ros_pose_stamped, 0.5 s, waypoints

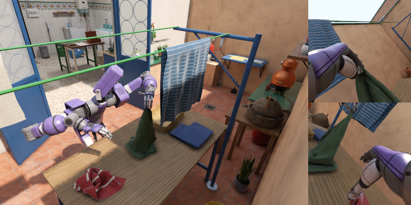R 469 -221 223, 35 24 -91, 74 52 42, 96, tips 15 -12 123, 21 106 124, 4 106 125, -13 107 122. L 575 63 374, 53 -63 -57, -37 43 -82, 0, tips 14 -47 121, 22 -56 125, 5 -57 124, -12 -52 122. Base. Camera 1265 -678 995, -56 66 -50, 75 66 4
right_pose: {position: {x: 0.4689, y: -0.2211, z: 0.2228}, orientation: {x: 0.453, y: 0.865, z: 0.192, w: 0.102}}
right_gripper: {position: 0.0960}
right_thumb: {thumb_x: 0.0149, thumb_y: -0.0120, thumb_z: 0.1231}
right_index: {index_x: 0.0211, index_y: 0.1056, index_z: 0.1242}
right_middle: {middle_x: 0.0040, middle_y: 0.1063, middle_z: 0.1253}
right_ring: {ring_x: -0.0125, ring_y: 0.1067, ring_z: 0.1216}
left_pose: {position: {x: 0.5752, y: 0.0627, z: 0.3740}, orientation: {x: -0.305, y: 0.832, z: -0.436, w: 0.158}}
left_gripper: {position: 0.0000}
left_thumb: {thumb_x: 0.0138, thumb_y: -0.0472, thumb_z: 0.1211}
left_index: {index_x: 0.0219, index_y: -0.0561, index_z: 0.1252}
left_middle: {middle_x: 0.0050, middle_y: -0.0567, middle_z: 0.1244}
left_ring: {ring_x: -0.0124, ring_y: -0.0518, ring_z: 0.1216}
base: {forward: 0.0000, left: 0.0000, turn_left: 0.000}

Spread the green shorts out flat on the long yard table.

right_pose: {position: {x: 0.4690, y: -0.2210, z: 0.2228}, orientation: {x: 0.453, y: 0.865, z: 0.192, w: 0.102}}
left_pose: {position: {x: 0.5868, y: 0.0146, z: 0.3177}, orientation: {x: -0.276, y: 0.856, z: -0.416, w: 0.131}}
left_thumb: {thumb_x: 0.0200, thumb_y: -0.0769, thumb_z: 0.1030}
left_index: {index_x: 0.0195, index_y: -0.0338, index_z: 0.1139}
left_middle: {middle_x: 0.0051, middle_y: -0.0463, middle_z: 0.1191}
base: {forward: -0.0001, left: -0.0002, turn_left: 0.000}
